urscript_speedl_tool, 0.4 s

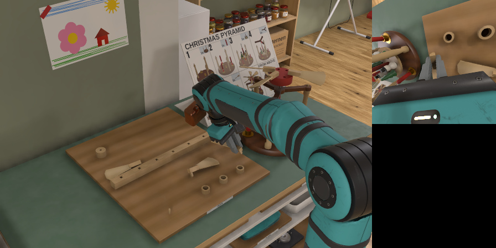R 153 783 1074, 38 92 13, -65 36 -67, 12. Camera 848, 0 55 84, 100 0 0

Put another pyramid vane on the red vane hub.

speedl(in_tool([0.022, -0.047, -0.119, 0.00, 0.00, 0.00]), a=5)
rq_move(255)
